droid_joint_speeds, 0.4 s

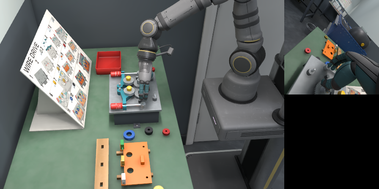R joints 40 10 37 115 41 52 -103, 436 77 931, 6 1 -100, 28 96 3, 35, tips 13 15 104, 20 63 105, 6 63 106. Torso joints 485. Base. Camera 507 832 1583, -6 -75 -66, -100 8 0

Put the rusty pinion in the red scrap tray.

[-0.30, 0.74, 0.09, -0.99, -1.07, 1.28, -0.99, 0.57, 0.000, 0.000, 0.000, 0.000, 0.000, 0.000, 0.000, 0.000, 0.000, 0.000, 0.000, 0.000, 0.000]
